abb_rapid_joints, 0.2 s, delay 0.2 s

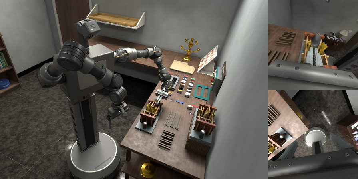R joints 132 -4 -134 110 -34 27 -159, 456 -34 302, 0 0 -100, 0 -100 0, 110. L joints 34 86 -83 92 -2 57 43, 366 444 144, 28 -90 -34, -95 -30 2, 5. Torso joints 795. Base. Camera 1027 -466 1063, -59 56 -58, 66 75 6
T_ROB_R: MoveAbsJ [132.5,-4.3,-133.5,109.7,-34.0,26.7,-159.3], vmax, fine, tool0;
T_ROB_R: g_MoveTo 110.0;
T_ROB_L: MoveAbsJ [34.2,85.6,-83.2,92.2,-2.4,57.4,43.0], vmax, fine, tool0;
T_ROB_L: g_MoveTo 4.7;
Set_torso [795.1];
Set_base [0.0,0.0,0.0];

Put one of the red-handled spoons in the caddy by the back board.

T_ROB_L: MoveAbsJ [33.1,84.2,-83.7,90.2,-1.4,57.9,42.4], vmax, fine, tool0;
T_ROB_L: g_MoveTo 0.0;
